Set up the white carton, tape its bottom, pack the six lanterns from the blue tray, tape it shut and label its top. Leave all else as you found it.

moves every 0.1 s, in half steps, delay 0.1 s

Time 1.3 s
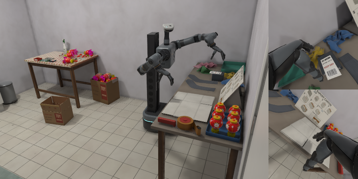C524 R558663654501600500593499462096t517487622i529606624m506607625r482607621e511659733 L709648766500600499407501538096t517513622i529394623m506393625r482393621e682611866

hold
R500496500 L500496500
R500486500e500486500 L500486500e500486500
R500472500e500472500 L500472500e500472500
R500460502e500460500 L500460502e500460500
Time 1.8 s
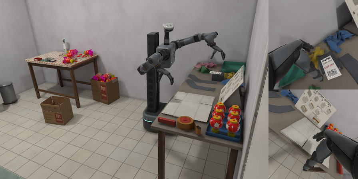C524 R558660654501600500593499462096t517487622i529606624m506607625r482607621e511656733 L709645766500600499407501538096t517513622i529394623m506393625r482393621e682608866

R500450502e500456498 L500452502e500456500
R500446500e501454496 L500446500e498454500
R500458500e500460498 L500456500e500460500
R500462500e500462500 L500462500e500462500
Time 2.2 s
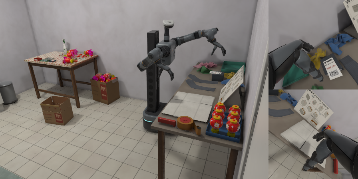C524 R558649654501600500593499462096t517487622i529606624m506607625r482607621e511647732 L709635766500600499407501538096t517513622i529394623m506393625r482393621e682599865

R500460500e500462500 L500462500e500462500
R500460500e500462500 L500462500e500462500
R500462500e500462500 L500462500e500462500
R500464500e500462502 L500464500e500462502
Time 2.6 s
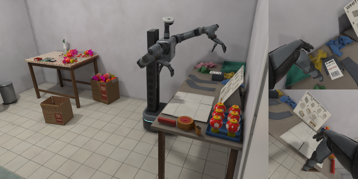C524 R558641654501600500593499462096t517487622i529606624m506607625r482607621e511638732 L709626766500600499407501538096t517513622i529394623m506393625r482393621e682590865

R500462500e500460502 L500460500e500460502
R500460502e500458502 L500458502e500458502
R500456502e500456500 L500456502e500456500
R500456500e500458500 L500458502e500456500
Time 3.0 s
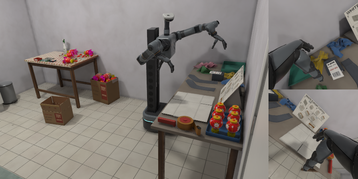C524 R558632654501600500593499462096t517487622i529606624m506607625r482607621e511630733 L709618767500600499407501538096t517513622i529394623m506393625r482393621e682581866

R500462500e500458502 L500462500e500458500
R500474500e499466504 L500474500e502466502
hold
L500498500
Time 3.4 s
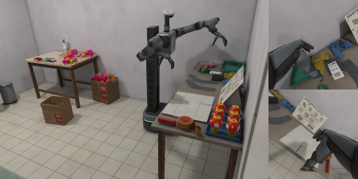C524 R558627654501600500593499462096t517487622i529606624m506607625r482607621e511623733 L709612767500600499407501538096t517513622i529394623m506393625r482393621e682574866

hold
hold
hold
hold
B500500497
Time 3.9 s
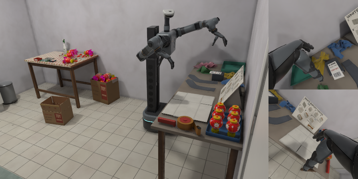C524 R558627654501600500593499462096t517487622i529606624m506607625r482607621e511623733 L709612766500600499407501538096t517513622i529394623m506393625r482393621e682575866

B500500492
B500500485
B500500479
R496498501 B500500473
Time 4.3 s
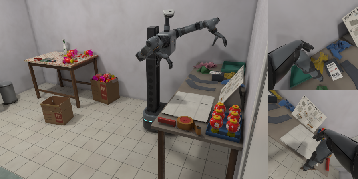C524 R552627654500600500591499459096t517487622i529606623m506607625r482607621e507623735 L706612762500600499409501541096t517513622i529394623m506393625r482393621e683575862

L498500498 B500500467
R498500500 B500500462
B500500457
R498500500 B500500452
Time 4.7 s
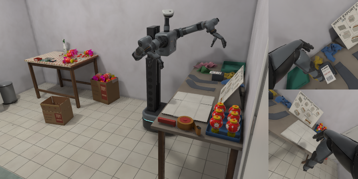C524 R532627658500600500586499449096t517487622i529606623m506607625r482607621e497623743 L697612747500600499414501551096t517513622i529394623m506393625r482393621e686575849

B500500446
L498498500 B500500442
B500500438
B500500433
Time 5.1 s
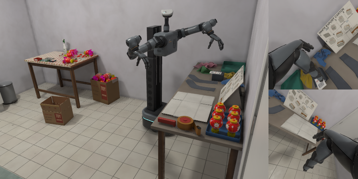C524 R503626667500600499576499435096t517487622i529606623m506607625r482607621e483623757 L681612727500600499424501565096t517513622i529394623m506393625r482393621e687575830

R498500502 B500500429
B500500426
B500500423
B500500419
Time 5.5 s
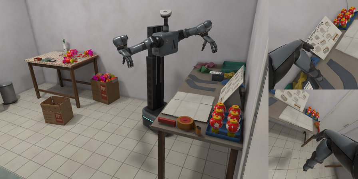C524 R469627686500600499561499420096t517487622i529606623m506607625r482607621e469623778 L656612706500600499439501579096t517513622i529394623m506393625r482393621e683575805

L500500500 B500500416
B500500416
B500500414
B500500412
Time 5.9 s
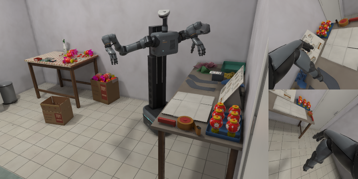C524 R435627716500600499539499408096t517487622i529606623m506607625r482607621e458623806 L621612689500600499461500592096t517513622i529394623m506393625r482393621e673575778

B500500412
L498498502 B500500413
B500500413
R500498502 B500500413
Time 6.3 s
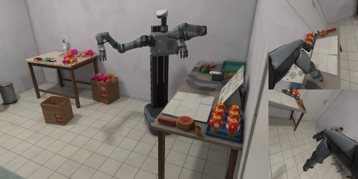C524 R410627756500600499514499401096t517487622i529606623m506607625r482607621e455623836 L582612682500600499486500599096t517513622i529394623m506393625r482393621e655575754

B500500414
B500500416
L502500500 B500500418
B500500420
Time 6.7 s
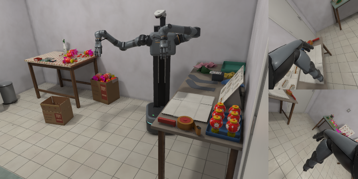C524 R396626798500600499489499401096t517487622i529606623m506607625r482607621e459623865 L545612684500600500511501599096t517513622i529394623m506393625r482393621e633575736

B500500423
B500500426
R500500500 B500500431
B500500435
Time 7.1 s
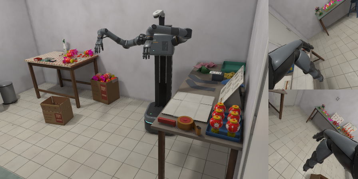C524 R392627838500600499467499405096t517487622i529606623m506607625r482607621e469623889 L513612694499600500532501595096t517513622i529394623m506393625r482393621e610575725

R502498498 B500500439
R502498498 B500500442
B500500448
L502500500 B500500453
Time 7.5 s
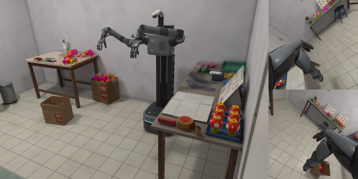C524 R396626869500600499451499413096t517487622i529606623m506607625r482607621e480623906 L489612706499600500548501588096t517513622i529394623m506393625r482393621e591575720

R500500498 B500500459
B500500465
L502500498 B500500471
B500500476
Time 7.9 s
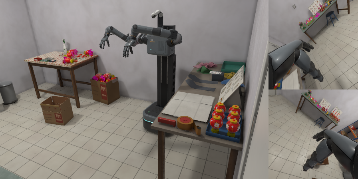C524 R400627886500600499443499418096t517487622i529606623m506607625r482607621e487623914 L477612715499600500557501582096t517513622i529394623m506393625r482393621e581575719

R502498498 B500500481
L502498500 B500500487
R500500498 L504498497 B500500493
R500500498 B501500498
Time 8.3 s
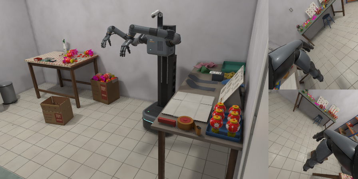C524 R403627895499600499439499421096t517487622i529606623m506607625r482607621e492623919 L471612720499600500561501579096t517513622i529394623m506393625r482393621e574575719

B505500501
B511500501
B516500501
L495504497 B521500501
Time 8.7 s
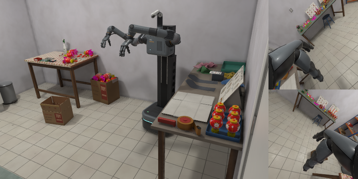C524 R401626892499600499439499421096t517487622i529606623m506607625r482607621e490623916 L469612717499600500561501579096t517513622i529394623m506393625r482393621e572575715

B527500500
B532500500
B537500500
B541500500
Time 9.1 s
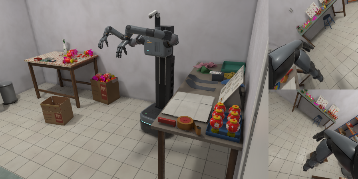C524 R393626881499600499439499421096t517487622i529606623m506607625r482607621e482623905 L461612706499600500561501579096t517513622i529394623m506393625r482393621e564575705

B545500499
B550500499
B555500500
B558500500
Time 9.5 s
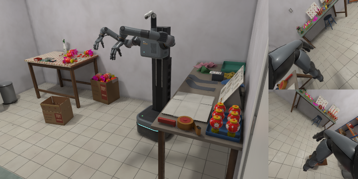C524 R380626865499600499439499421096t517487622i529606623m506607625r482607621e469623889 L448612690499600500561501579096t517513622i529394623m506393625r482393621e551575688

B561500500
B564500499
B566500499
B569500499
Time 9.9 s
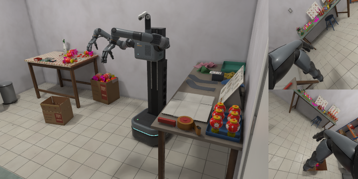C524 R363626843499600500439499421096t517487622i529606623m506607625r482607621e452623867 L431612668499600500561501579096t517513622i529394623m506393625r482393621e534575667

B571500500
B573500500
B575500500
B574500499
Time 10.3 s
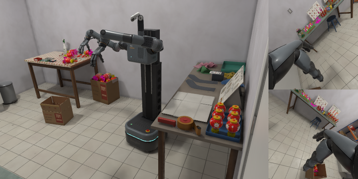C524 R344626818499600500439499421096t517487622i529606623m506607625r482607621e433623843 L412612643499600500561501579096t517513622i529394623m506393625r482393621e515575642

B575500499
B575500499
B575500500
B575500500
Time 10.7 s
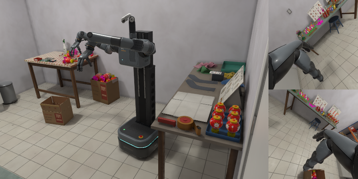C524 R325626793499600500438499421096t517487622i529606623m506607625r482607621e414623817 L392612618499600500561501579096t517513622i529394623m506393625r482393621e495575617

B574500500
B571500499
B570500499
B569500499
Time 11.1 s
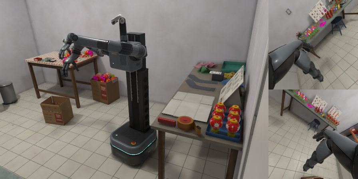C524 R306626769499600500438499421096t517487622i529606623m506607625r482607621e395623793 L373612594499600500561501579096t517513622i529394623m506393625r482393621e475575592

B565500500
B563500500
B559500500
B555500500
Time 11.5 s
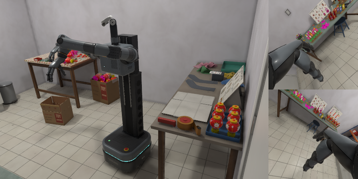C524 R289627747500600500438500421096t517487622i529606623m506607625r482607621e378623771 L356612572499600500562500579096t517513622i529394623m506393625r482393621e459575570

B552500500
B548500499
B543500499
B539500500
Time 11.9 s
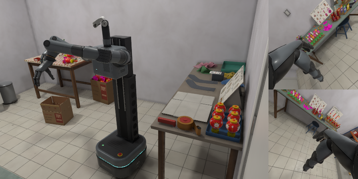C524 R276627731500600500438500421096t517487622i529606623m506607625r482607621e365623755 L343612555499600500562500579096t517513622i529394623m506393625r482393621e446575554

B534500500
B529500500
B524500500
B519500500
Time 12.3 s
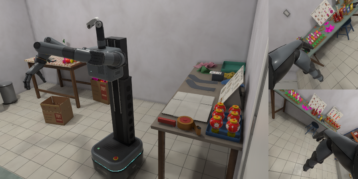C524 R268627721500600500438499421096t517487622i529606623m506607625r482607621e357623745 L335612545499600500562500579096t517513622i529394623m506393625r482393621e438575543

B513500500
B508500500
hold
B500500503
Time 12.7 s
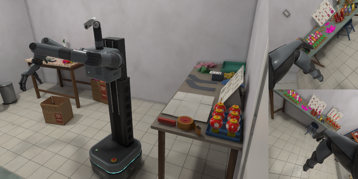C524 R265627718500600500438499421096t517487622i529606623m506607625r482607621e355623742 L332612542499600500562500579096t517513622i529394623m506393625r482393621e435575540

B500500509
B500500517
B500500524
R499498494 L501502496 B500500529
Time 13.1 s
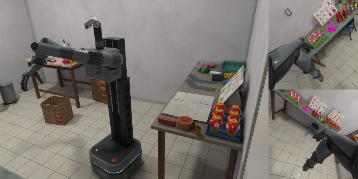C524 R263627711500600499441499419096t517487622i529606623m506607625r482607621e351623738 L337612538499600500558501581096t517513622i529394623m506393625r482393621e440575541

L504500497 B500500534
B500500540
B500500546
B500500551
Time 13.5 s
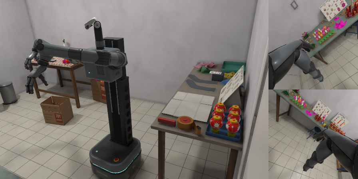C524 R258626690500600499451499413096t517487622i529606623m506607625r482607621e342623728 L352612528499600500549501587096t517513622i529394623m506393625r482393621e453575542

L502500498 B500500555
R502500498 B500500559
B500500565
L502500500 B500500569
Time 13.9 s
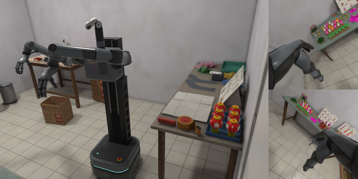C524 R254627659500600499467499406096t517487622i529606623m506607625r482607621e331623711 L375612515499600500533501595096t517513622i529394623m506393625r482393621e473575547

R500498498 B500500573
B500500576
B500500580
B500500582
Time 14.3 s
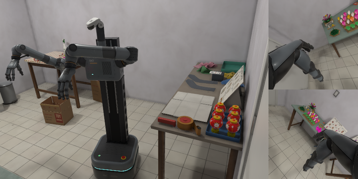C524 R258626618500600499489499401096t517487622i529606623m506607625r482607621e321623686 L408612505500600500511501599096t517513622i529394623m506393625r482393621e496575558

B500500584
B500500585
R502500500 B500500587
B500500588
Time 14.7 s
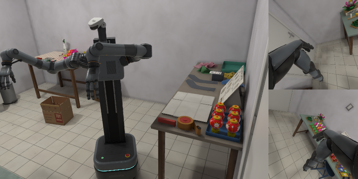C524 R272626576500600499514499401096t517487622i529606623m506607625r482607621e317623657 L446612503500600499486501599096t517513622i529394623m506393625r482393621e518575576

L502500502 B500500588
B500500587
B500500586
B500500586
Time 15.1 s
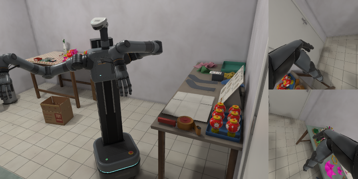C524 R299627536500600499539499408096t517487622i529606623m506607625r482607621e320623627 L485612512500600499461501592096t517513622i529394623m506393625r482393621e536575601

L500498500 B500500583
B500500583
B500500579
B500500577
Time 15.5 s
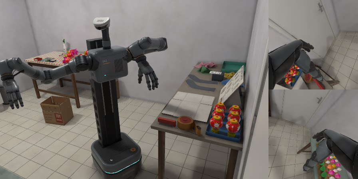C524 R331627507500600500560499420096t517487622i529606623m506607625r482607621e330623600 L518612528500600499440500580096t517513622i529394623m506393625r482393621e546575627

B500500573
R498500502 B500500569
L498500500 B500500566
B500500561
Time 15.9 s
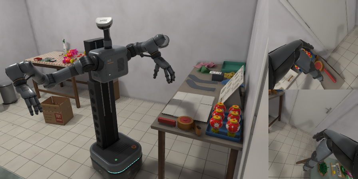C524 R364627489500600500576499435096t517487622i529606623m506607625r482607621e344623579 L542612548500600499424501565096t517513622i529394623m506393625r482393621e549575651

B500500556
R498498500 B500500551
B500500546
R498500500 B500500540
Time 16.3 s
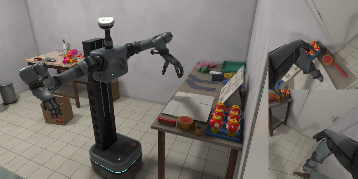C524 R391626480500600500585499447096t517487622i529606623m506607625r482607621e357623566 L558612566500600499415501553096t517513622i529394623m506393625r482393621e548575669

B500500534
R498500500 L498500498 B500500528
B500500522
R498500500 B500500516
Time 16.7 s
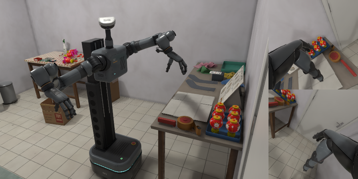C524 R406626477500600500589499455096t517487622i529606623m506607625r482607621e365623560 L565612577500600499411501545096t517513622i529394623m506393625r482393621e547575678

R496500501 L498498498 B500500510
hold
hold
hold
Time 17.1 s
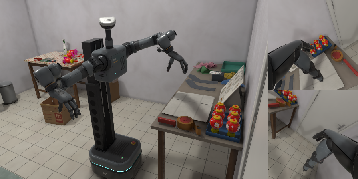C524 R409626477501600500590499456096t517487622i529606623m506607625r482607621e367623559 L566612580500600499410501543096t517513622i529394623m506393625r482393621e546575680

L498500500 B500500500
L493506495497500505500
L484514486489500510500
L474522475482500517500
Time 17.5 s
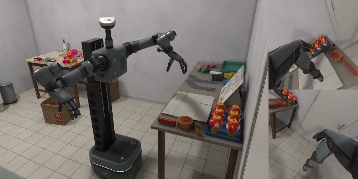C524 R409626477501600500590499456096t517487622i529606623m506607625r482607621e367623559 L564613578497600496410499543096t517513622i529394623m506393625r482393621e546576680

L461526467477498525500
L446530459471496536500e508534501
L435530452464494545500e509540507
L424526448459490554500e511556507
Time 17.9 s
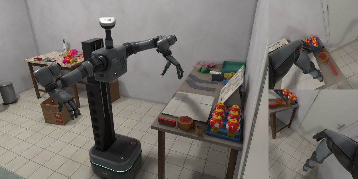C524 R409626476501600500590499456096t517487622i529606623m506607625r482607621e367623559 L552619569473593475411486543096t517513622i529394623m506393625r482393621e548583680

L414514445455486567500e511568505
L412498445450480579500e508570513
Re500502500 L419480453450474590500e504578516
L432462459451470602500e501592520
